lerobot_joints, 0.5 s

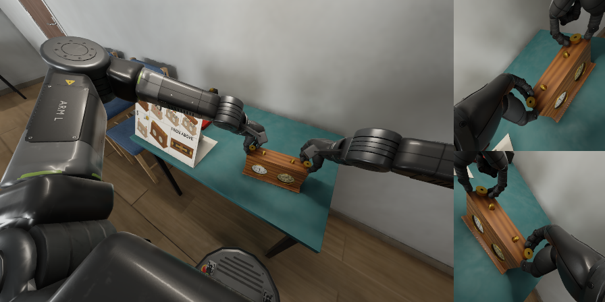R joints 107 41 -111 117 59 -55 67, 476 -93 920, 0 1 -100, 92 38 0, 31, tips 15 24 124, 23 69 125, 6 69 125, -10 40 65, -22 40 59. L joints 115 40 -120 116 63 -47 65, 479 101 920, -1 1 -100, -90 43 1, 32, tips 15 -23 125, 24 -70 126, 6 -70 126, -10 -40 66, -22 -40 59. Torso joints 261. Base. Camera 99 32 1346, 59 27 -76, 39 -92 -3
{"right_j1.pos": 107.4, "right_j2.pos": 41.1, "right_j3.pos": -110.7, "right_j4.pos": 117.4, "right_j5.pos": 58.7, "right_j6.pos": -54.9, "right_j7.pos": 66.9, "right_grip.pos": 32, "right_thumb_x.pos": 14.7, "right_thumb_y.pos": 23.7, "right_thumb_z.pos": 124.1, "right_index_x.pos": 23.3, "right_index_y.pos": 69.5, "right_index_z.pos": 125.0, "right_middle_x.pos": 6.2, "right_middle_y.pos": 69.4, "right_middle_z.pos": 125.1, "right_ring_x.pos": -9.8, "right_ring_y.pos": 40.3, "right_ring_z.pos": 65.2, "right_little_x.pos": -21.7, "right_little_y.pos": 39.7, "right_little_z.pos": 58.6, "left_j1.pos": 115.1, "left_j2.pos": 39.6, "left_j3.pos": -120.3, "left_j4.pos": 116.1, "left_j5.pos": 62.6, "left_j6.pos": -46.8, "left_j7.pos": 64.9, "left_grip.pos": 33, "left_thumb_x.pos": 15.2, "left_thumb_y.pos": -23.3, "left_thumb_z.pos": 124.7, "left_index_x.pos": 23.7, "left_index_y.pos": -70.1, "left_index_z.pos": 125.6, "left_middle_x.pos": 6.2, "left_middle_y.pos": -69.6, "left_middle_z.pos": 125.6, "left_ring_x.pos": -9.7, "left_ring_y.pos": -40.4, "left_ring_z.pos": 65.8, "left_little_x.pos": -22.0, "left_little_y.pos": -39.9, "left_little_z.pos": 58.6, "t1.pos": 260.8, "forward.pos": 0.0, "left.pos": 0.0, "turn_left.pos": 0.0}

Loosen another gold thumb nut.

{"right_j1.pos": 106.7, "right_j2.pos": 30.3, "right_j3.pos": -108.9, "right_j4.pos": 116.4, "right_j5.pos": 57.1, "right_j6.pos": -81.1, "right_j7.pos": 105.3, "right_grip.pos": 32, "right_thumb_x.pos": 15.0, "right_thumb_y.pos": 23.2, "right_thumb_z.pos": 124.1, "right_index_x.pos": 23.3, "right_index_y.pos": 68.9, "right_index_z.pos": 124.9, "right_middle_x.pos": 6.3, "right_middle_y.pos": 69.5, "right_middle_z.pos": 125.1, "right_ring_x.pos": -9.8, "right_ring_y.pos": 40.4, "right_ring_z.pos": 66.1, "right_little_x.pos": -20.7, "right_little_y.pos": 38.7, "right_little_z.pos": 60.0, "left_j1.pos": 109.7, "left_j2.pos": 44.0, "left_j3.pos": -114.8, "left_j4.pos": 105.8, "left_j5.pos": 100.2, "left_j6.pos": -37.0, "left_j7.pos": -4.0, "left_grip.pos": 33, "left_thumb_x.pos": 15.2, "left_thumb_y.pos": -23.2, "left_thumb_z.pos": 124.7, "left_index_x.pos": 23.5, "left_index_y.pos": -70.7, "left_index_z.pos": 125.5, "left_middle_x.pos": 6.2, "left_middle_y.pos": -69.7, "left_middle_z.pos": 125.6, "left_ring_x.pos": -9.7, "left_ring_y.pos": -40.4, "left_ring_z.pos": 66.0, "left_little_x.pos": -21.0, "left_little_y.pos": -38.9, "left_little_z.pos": 59.5, "t1.pos": 260.1, "forward.pos": 0.0, "left.pos": -0.2, "turn_left.pos": 0.0}
